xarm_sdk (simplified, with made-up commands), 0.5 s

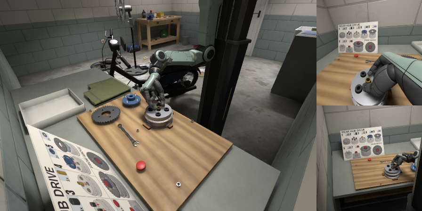R 451 232 111, -18 61 -78, 97 26 -2, 16, tips 21 33 148, 20 83 150, 8 54 76, -13 52 68. Base. Camera 668 815 534, -29 -77 -56, -93 36 -2
arm.set_servo_cartesian([451.2, 232.1, 110.7, -178.7, -39.1, 104.1])
arm.set_gripper_position(118)
arm.move_thumb(20.6, 33.2, 148.2)
arm.move_index(20.1, 82.6, 150.1)
arm.move_middle(8.2, 54.0, 76.1)
arm.move_ring(-13.4, 51.7, 67.5)
base.move(0.0, 0.0, 0.0)

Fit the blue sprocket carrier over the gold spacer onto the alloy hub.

arm.set_servo_cartesian([451.6, 232.4, 131.5, -178.7, -39.1, 104.1])
arm.set_gripper_position(104)
arm.move_thumb(19.7, 33.5, 148.7)
arm.move_index(20.3, 79.3, 149.9)
arm.move_middle(8.2, 52.1, 89.8)
arm.move_ring(-13.4, 47.9, 79.3)
